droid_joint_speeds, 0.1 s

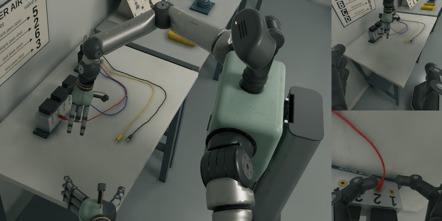R joints 87 34 -102 85 -64 -4 33, 624 -167 83, 17 13 -98, -30 95 7, 25, tips 0 -22 129, 23 103 129, 0 20 131, -23 96 135. L joints -38 60 55 130 -61 36 137, 399 287 321, 39 -84 -37, -92 -35 -18, 126, tips 0 76 145, 23 -74 147, 0 -74 147, -23 -74 147. Torso joints 811. Base. Camera 178 942 1333, 7 -71 -70, -97 -22 12

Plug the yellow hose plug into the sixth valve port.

[0.08, 0.52, -0.18, 1.01, 0.24, -0.37, -1.13, 0.81, 0.000, 0.000, 0.000, 0.000, 0.000, 0.000, 0.000, 0.000, 0.000, 0.000, 0.000, 0.000, 0.00, 0.01, -0.01, -0.01, 0.01, 0.00, 0.00, 0.00, 0.000, 0.000, 0.000, 0.000, 0.000, 0.000, 0.000, 0.000, 0.000, 0.000, 0.000, 0.000, 0.000, 0.000, 0.000, 0.00]
